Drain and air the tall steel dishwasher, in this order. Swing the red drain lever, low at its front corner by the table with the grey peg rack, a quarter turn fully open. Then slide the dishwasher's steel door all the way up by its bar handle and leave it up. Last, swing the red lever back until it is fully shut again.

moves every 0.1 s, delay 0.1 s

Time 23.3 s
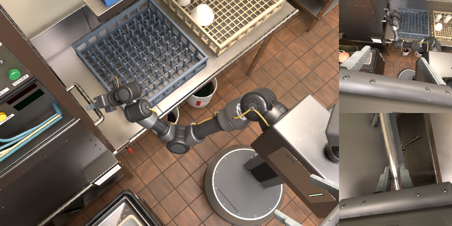C571 R420785355418557491549577541020e511802330 L568662259446566551578517560110e643659191

R499429500498501505500
R499429500499502505500 L502500498
R498429500499503505500
R498429500500504505500
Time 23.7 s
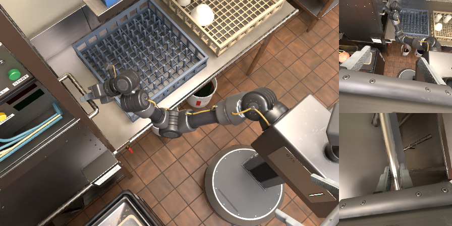C571 R420758355416553491546580538020e502792343 L569662259446566551578517561110e643659191

R498429500500505506500
R498430500500505506500
R498431500499505507500
R497431500499506507500
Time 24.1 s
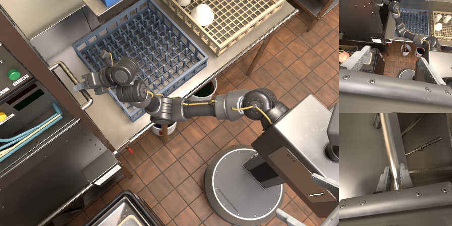C571 R420737355414550494544582537020e494777350 L569662260446566551578517561110e643659191

R497431500499506508500
R497433500499506508500
R497438500499506507500
R497446500499505506500
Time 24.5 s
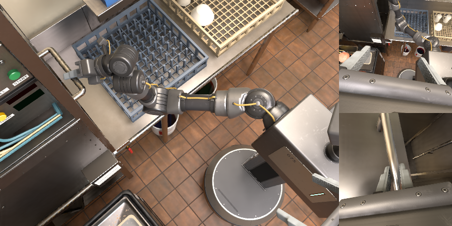C571 R420713356410544498541585534020e489760353 L569662260446566551578517561110e643659191

R497457499499505505500
R497468499499504505500
R497476499
R497485499
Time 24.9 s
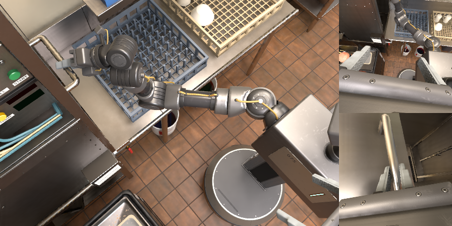C571 R420699356408539502538587532020e487751353 L569662259446566551578517561110e643659191

hold
hold
hold
R497491498499501503526
hold
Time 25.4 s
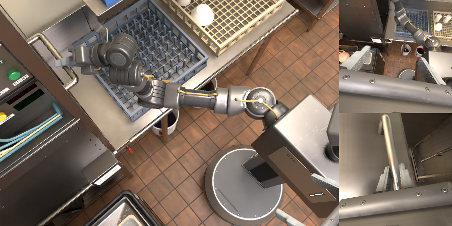C571 R420699356408540502538587532020e487750354 L569662260446566551578517561110e643659191

hold
hold
R500499500
hold
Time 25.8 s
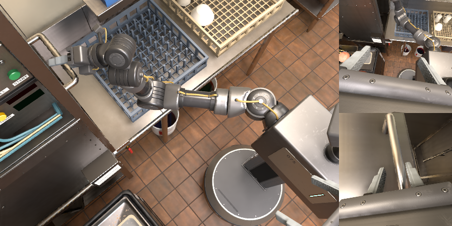C571 R419696355407537503536588531046e487749353 L569662258446566551578517561110e643659191

R502500502
R511498501498502504500
R521498499496503507500
R531506501494505509500
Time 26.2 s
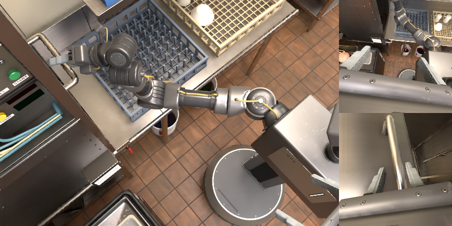C571 R421696356406535504534590528046e488752355 L569662259446566551578517560110e643659191

R533519505495506509500e514530536
R522537512497505504500e518537538
R505551516500503497500e518538527
R495560518502503492500e518538517
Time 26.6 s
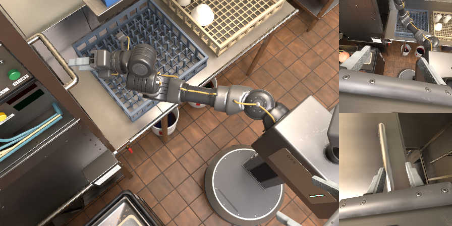C571 R432705358404526508528594521046e494765368 L569662259446566551578517561110e643659191

R493564514504503490500e519537514
R494563510505502489500e519534514
R495562506506502489500e519532511
R496562502507501489500e519531508
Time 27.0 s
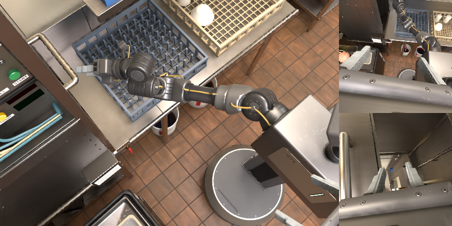C571 R429730364408538512540588525046e501780372 L569662259446566551578517561110e643660191

R496563498508499489500e520530505
R498563493508498489500
R500563488509497489497
R503561485510496490500
